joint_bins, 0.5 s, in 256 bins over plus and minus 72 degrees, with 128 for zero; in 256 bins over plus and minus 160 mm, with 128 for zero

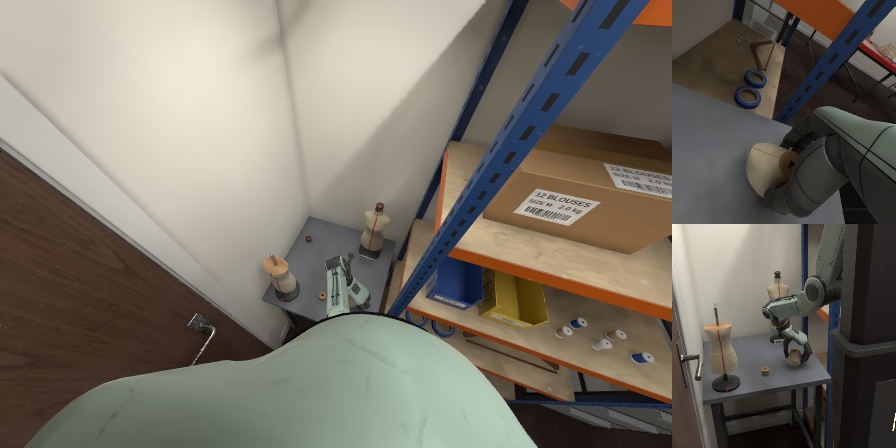R joints -23 12 58 -25 -89 136, 483 71 47, 10 10 -99, -29 -95 -12, 57, tips 20 18 149, 28 94 150, 5 94 150, -16 89 145. Torso joints 833. Base. Head 21 52. Camera 101 27 1085, 57 22 -79, 36 -93 0

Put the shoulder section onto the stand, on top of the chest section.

114 115 170 121 113 93 93 128 128 128 128 128 128 128 128 128 128 128 128 128 128 128 128 128 128
